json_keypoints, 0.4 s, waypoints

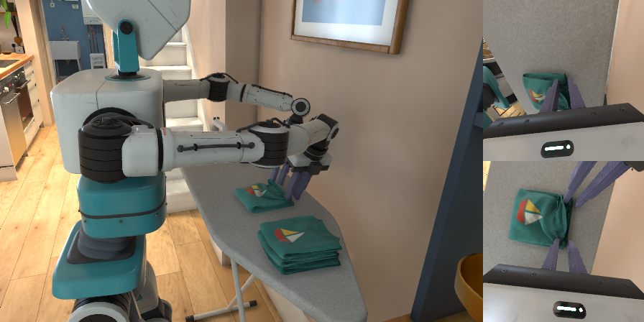R 526 96 912, -19 28 -94, 96 23 -12, 22. L 508 210 914, -34 -22 -91, 92 13 -37, 22. Base. Camera 156 -852 1434, 19 91 -38, 98 -20 2
{"right": {"points": [548.0, 62.5, 1024.9, 505.6, 91.5, 914.5, 545.7, 101.1, 909.4]}, "left": {"points": [548.6, 235.9, 1023.4, 527.2, 212.8, 905.7, 488.3, 207.3, 921.5]}, "base": [0.0, 0.0, 0.000]}

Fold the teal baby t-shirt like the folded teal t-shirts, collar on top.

{"right": {"points": [550.9, 61.7, 1030.7, 510.5, 91.5, 919.4, 553.7, 101.5, 915.3]}, "left": {"points": [549.9, 236.6, 1030.9, 534.8, 214.4, 911.8, 492.5, 208.2, 926.9]}, "base": [0.1, 0.0, 0.000]}
